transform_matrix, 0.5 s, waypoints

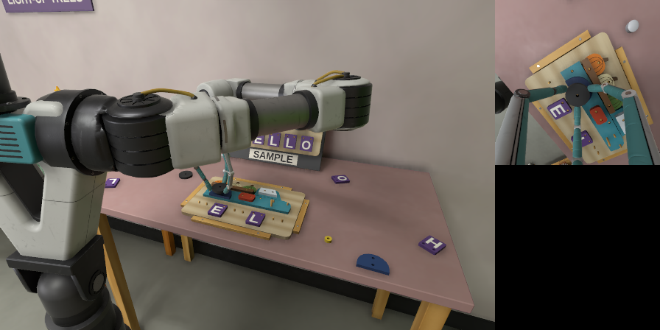R 422 -214 56, 0 0 -100, 30 -95 0, 48, tips 0 -30 199, 27 15 199, -26 15 199. Base. Camera -341 -427 546, 87 14 -47, 15 -99 -1
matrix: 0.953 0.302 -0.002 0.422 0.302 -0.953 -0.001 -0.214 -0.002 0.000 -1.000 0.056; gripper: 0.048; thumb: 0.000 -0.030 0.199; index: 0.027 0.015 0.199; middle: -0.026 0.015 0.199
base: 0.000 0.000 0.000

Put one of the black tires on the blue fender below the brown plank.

matrix: 0.954 0.299 -0.001 0.422 0.299 -0.954 0.001 -0.214 0.000 -0.002 -1.000 0.043; gripper: 0.033; thumb: 0.000 -0.026 0.198; index: 0.020 0.011 0.197; middle: -0.019 0.011 0.198
